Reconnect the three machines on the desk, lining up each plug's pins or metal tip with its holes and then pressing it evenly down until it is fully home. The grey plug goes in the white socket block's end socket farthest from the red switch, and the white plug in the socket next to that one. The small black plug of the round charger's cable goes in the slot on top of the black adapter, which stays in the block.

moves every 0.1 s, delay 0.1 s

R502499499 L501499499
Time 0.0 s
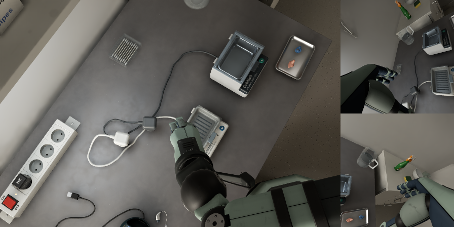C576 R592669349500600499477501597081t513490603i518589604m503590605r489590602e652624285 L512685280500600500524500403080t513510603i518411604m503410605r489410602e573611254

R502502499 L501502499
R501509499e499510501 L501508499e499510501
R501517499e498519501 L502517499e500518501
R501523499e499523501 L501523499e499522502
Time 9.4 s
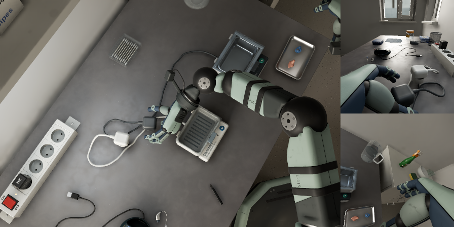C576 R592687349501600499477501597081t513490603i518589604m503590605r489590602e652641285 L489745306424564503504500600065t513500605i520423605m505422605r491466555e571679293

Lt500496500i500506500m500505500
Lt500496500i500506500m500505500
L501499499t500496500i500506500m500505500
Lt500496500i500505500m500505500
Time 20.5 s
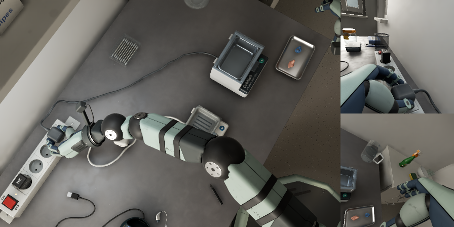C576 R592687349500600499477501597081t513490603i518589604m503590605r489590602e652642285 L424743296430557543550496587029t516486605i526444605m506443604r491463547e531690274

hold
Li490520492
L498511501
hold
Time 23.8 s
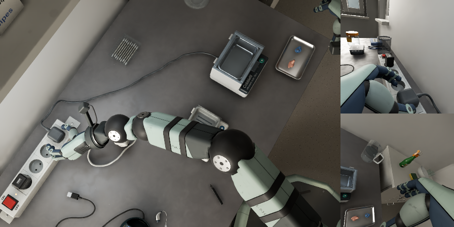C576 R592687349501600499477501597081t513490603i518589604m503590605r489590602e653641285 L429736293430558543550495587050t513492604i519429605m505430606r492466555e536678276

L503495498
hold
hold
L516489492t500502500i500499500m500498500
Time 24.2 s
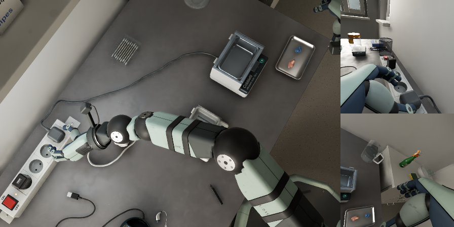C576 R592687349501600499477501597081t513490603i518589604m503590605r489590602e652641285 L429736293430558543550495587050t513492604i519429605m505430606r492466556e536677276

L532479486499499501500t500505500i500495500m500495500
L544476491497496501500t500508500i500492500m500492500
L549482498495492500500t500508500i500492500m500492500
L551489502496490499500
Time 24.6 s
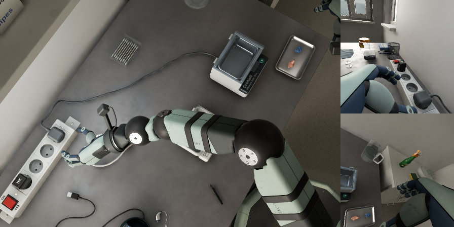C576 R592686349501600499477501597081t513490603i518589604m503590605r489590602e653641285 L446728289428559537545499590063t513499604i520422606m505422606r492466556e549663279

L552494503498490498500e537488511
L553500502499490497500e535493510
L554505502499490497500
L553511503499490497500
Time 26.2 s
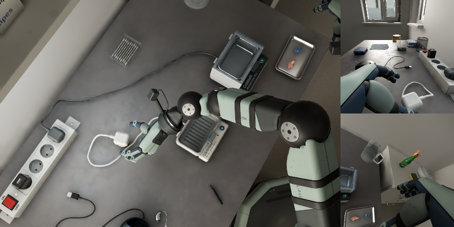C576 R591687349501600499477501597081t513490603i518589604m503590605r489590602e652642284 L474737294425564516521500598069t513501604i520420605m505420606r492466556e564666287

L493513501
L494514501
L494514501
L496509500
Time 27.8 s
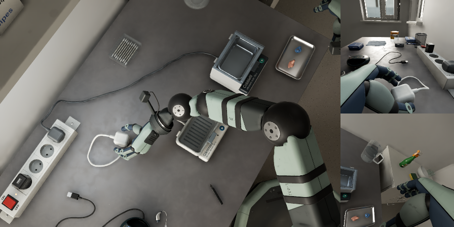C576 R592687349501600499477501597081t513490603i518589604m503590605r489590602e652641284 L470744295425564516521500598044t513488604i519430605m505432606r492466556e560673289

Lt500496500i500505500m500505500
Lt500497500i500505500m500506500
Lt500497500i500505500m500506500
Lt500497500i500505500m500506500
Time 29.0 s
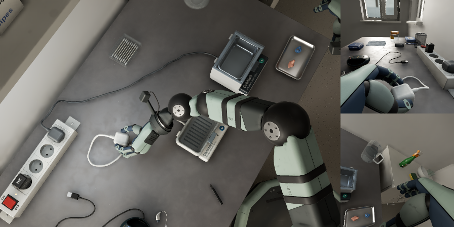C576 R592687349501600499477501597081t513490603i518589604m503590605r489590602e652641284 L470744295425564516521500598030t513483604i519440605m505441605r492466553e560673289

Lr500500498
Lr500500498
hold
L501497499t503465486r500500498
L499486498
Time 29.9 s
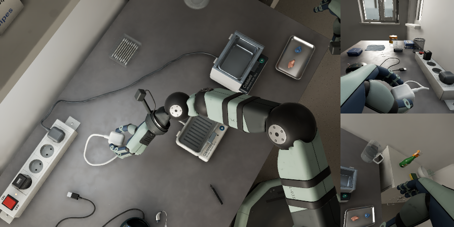C576 R592687349501600499477501597081t513490603i518589604m503590605r489590602e652641284 L466732291425564518524500597030t513483604i519441606m505441605r492465548e560664285

L476474477501507500500e490480486
L472478476501509500500r500499499
L470482477500510500500
L466488478500510500500
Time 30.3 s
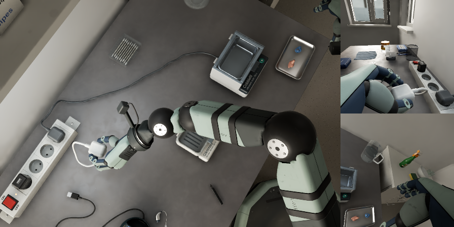C576 R592687349501600499477501597081t513490603i518589604m503590605r489590602e652641285 L453723282428564527536500593030t513483604i519441606m505441605r492464547e554656278

L463494482500510500500
L462502486500511500500
L465508490500510501500
L479506494500506501500
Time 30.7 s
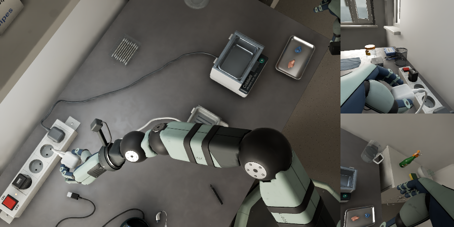C576 R592687349501600499477501597081t513490603i518589604m503590605r489590602e652641285 L437724276434565538549500587030t513483604i519440606m505441605r492464547e541657271

L493501497
hold
hold
hold
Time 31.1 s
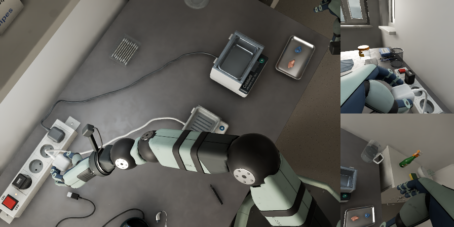C576 R592687349501600499477501597081t513490603i518589604m503590605r489590602e653641285 L435724275434564539551500586030t513483604i519440606m505441605r492464547e540658270

hold
hold
hold
hold
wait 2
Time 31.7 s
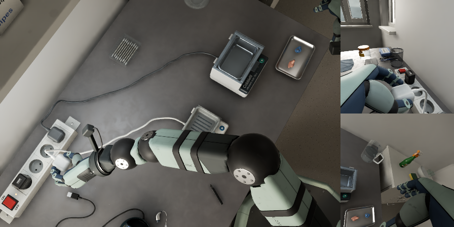C576 R592687349501600499477501597081t513490603i518589604m503590605r489590602e652641285 L435724275434564539551500586030t513483604i519440606m505441605r492464547e540658270

L497492511499500501500
L494486522497499502500
L492484527496499502500
L490486525496499502500
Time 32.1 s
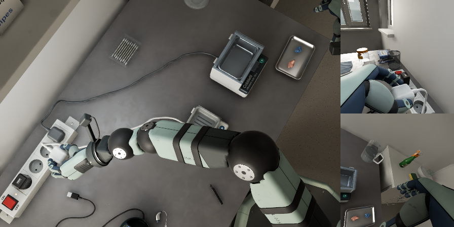C576 R592687349501600499477501597081t513490603i518589604m503590605r489590602e652641285 L433720283433565536550504586030t513483604i519440606m505441605r492464547e540662273

L487490520497499502500t502465487m500519492
L483494517
L481498513
L481502509
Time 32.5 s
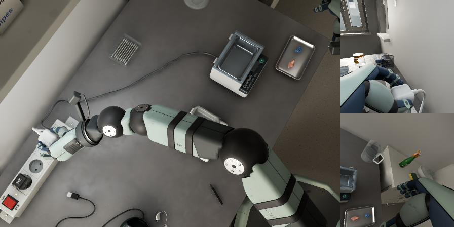C576 R592687349501600499477501597081t513490603i518589604m503590605r489590602e653641285 L425718291432565534550507587030t512483604i519441606m506441605r492464547e536671274

L485507502
L489510496500501501500
L494511491i499516495
L496513488
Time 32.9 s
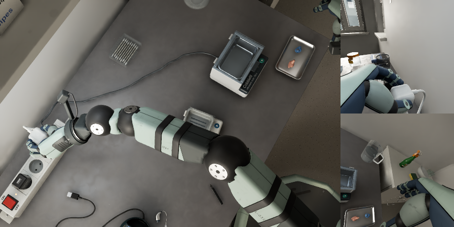C576 R592687349501600499477501597081t513490603i518589604m503590605r489590602e653641285 L419722290432565534550508586030t512483604i519441606m506441605r492464547e531678272

L497514487
L498514489
L500513494
L501512497t505465486m498519491
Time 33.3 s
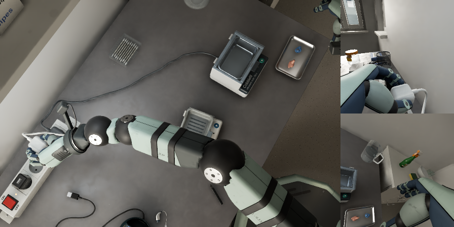C576 R592687349501600499477501597081t513490603i518589604m503590605r489590602e653641285 L418729286432564534550508586030t512483605i520441606m507441605r492464547e529681271

L501507498
hold
hold
hold
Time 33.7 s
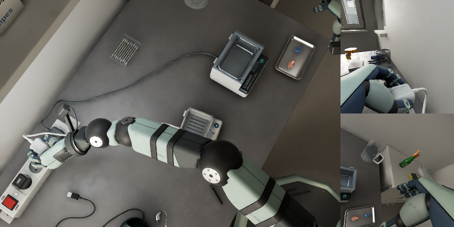C576 R592687349501600499477501597081t513490603i518589604m503590605r489590602e653641285 L418731286432564534550508586030t513484605i520441606m506441605r492464547e529682271

L501503498502499498500
L501507498504498496500
L501508498
L502507498501499499500
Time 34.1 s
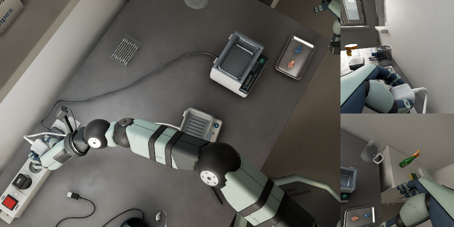C576 R592687349501600499477501597081t513490603i518589604m503590605r489590602e653641285 L418733286433566535549503587030t513484604i520441606m506441605r492464547e528683270

L502506499
L502506499
L501506499
L501506498
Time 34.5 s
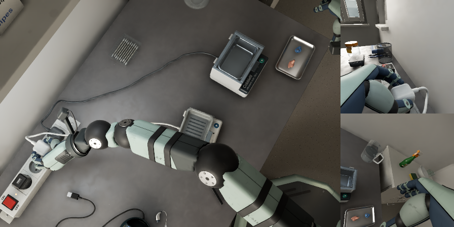C576 R592687349501600499477501597081t513490603i518589604m503590605r489590602e653641285 L418737286433566535548502587030t513484604i520441606m506441605r492464547e527685270

L501506499
L502505499
L502504499
hold
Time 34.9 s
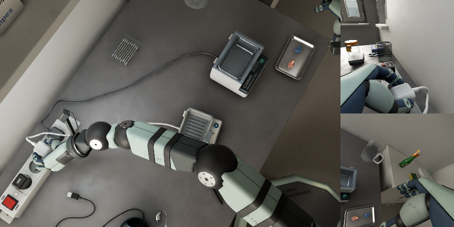C576 R592687349500600499477501597081t513490603i518589604m503590605r489590602e652641285 L418738285433565535548503587030t515483604i520441606m506441605r492464547e527687270

hold
L501498500
L502493500500501499500
L502492499499502499500
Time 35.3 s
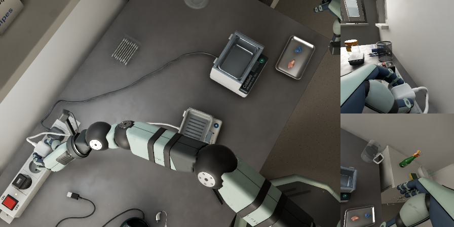C576 R591687349501600499477501597081t513490603i518589604m503590605r489590602e652641285 L418737286434566536549502587030t515483604i520441606m506442605r492464547e527685270

L503496498498502498500
L502501498
L501504498
L501506499
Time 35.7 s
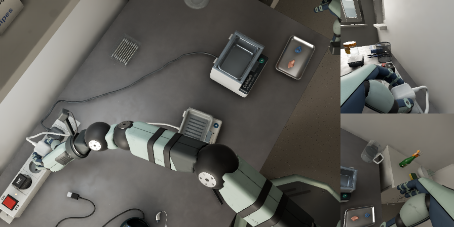C576 R592687349501600499477501597081t513490603i518589604m503590605r489590602e653641285 L418738285436568536551503586030t515483604i520441606m506442605r492464547e527685269

L502505499
L502503499
hold
hold
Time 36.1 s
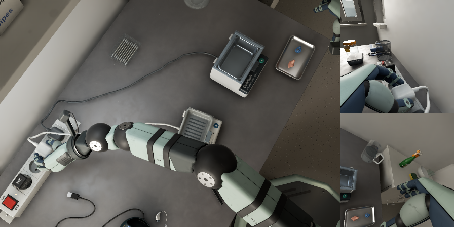C576 R592687349501600499477501597081t513490603i518589604m503590605r489590602e653641285 L418740285435568536551503586030t515483604i520441606m506441605r492464547e527686269

hold
L501502499t504457479i497521492m498523488
L501506499t504455477i497522492m498524488
L501508499
L502508499
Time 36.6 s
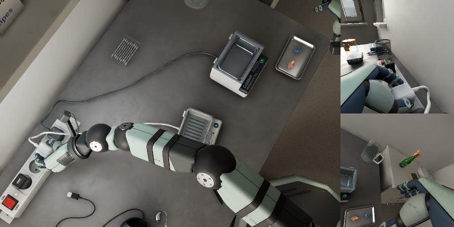C576 R592687349501600499477501597081t513490603i518589604m503590605r489590602e653641285 L418742285435567536551503586029t515483604i520441605m505442605r492464547e526688269

L502510498
L502513498
L502516499499500498500
L501519499t503455476i497524491m499523489
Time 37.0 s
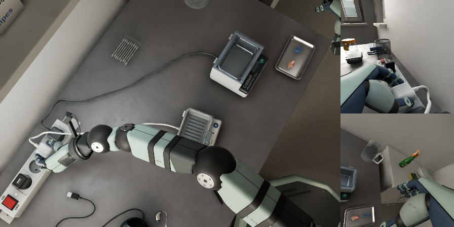C576 R592686349500600499477501597081t513490603i518589604m503590605r489590602e652641285 L418742285434566536551504586029t517483604i520440605m505442605r492464547e526690269

L501519499
hold
hold
hold
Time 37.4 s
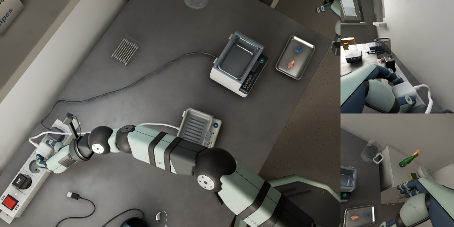C576 R593687349500600499477501597081t513490603i518589604m503590605r489590602e652642285 L419743285435566537551503586029t520483604i520442605m510442605r492464547e526690269

L500512500
L500508500
L500504500
L501500500e504501504
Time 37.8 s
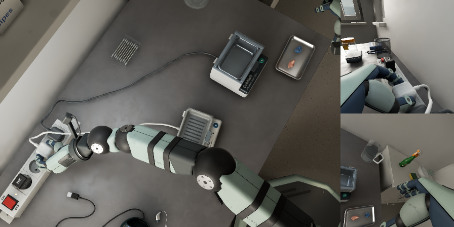C576 R592687349500600499477501597081t513490603i518589604m503590605r489590602e652642285 L418743285436567536551503586029t519483605i520441605m510442605r492464547e526689269

L501497500
L501494500
L501494500
L501494499500500501500
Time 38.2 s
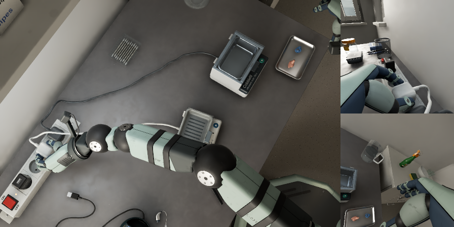C576 R591687349501600499477501597081t513490603i518589604m503590605r489590602e652641285 L418742285436569536551503586029t517483605i520441605m509442605r492464547e527688270

hold
hold
L501497499
L501498499t502463485i498518494m496517493
L501499499t500486497i499506498m498506498
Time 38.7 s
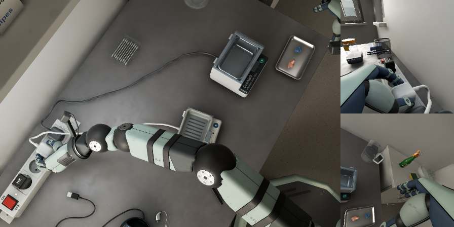C576 R592687349501600499477501597081t513490603i518589604m503590605r489590602e653641285 L418742285436568536551503586029t517483605i520441605m509442605r492464547e527688270

Lt500501500i500499500m501500500
Lm501499500
L502499500t500500499i500498500
Lt500499499i500498500m501498500
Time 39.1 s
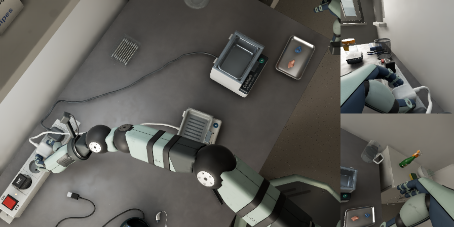C576 R592687349501600499477501597081t513490603i518589604m503590605r489590602e653641285 L418742285436568536551503586033t517487605i520441605m509441605r492464547e527688270

Lt500501499i500496500m501497500
L503500501t499504499i500494500m500494500r500501502
Lt497501499m498496500r500501504
R501500499 Lt495499499i500498500r500500505
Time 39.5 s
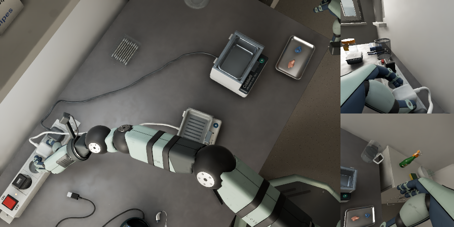C576 R592687349501600499477501597081t513490603i518589604m503590605r489590602e653641285 L418742285436568536551503586039t517488605i520436605m509437605r492465548e527688270

Lt494500499i500499500m498499500r500501505
L504501499t493501499m498498500r500501504
L506501496t493501499r500501504
L511500492t492501499
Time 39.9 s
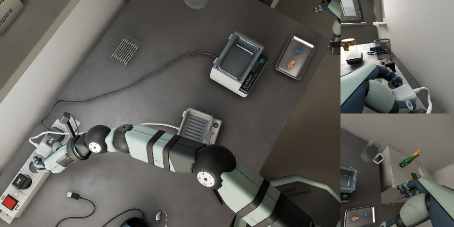C576 R591687349501600499477501597081t513490603i518589604m503590605r489590602e652641285 L418742285436568536551502586040t517487604i520435605m506435605r492466554e527687270

R503499499 L517500489t491501499
L519498487t490500499
L519495486t490500499
L517488485t496499500
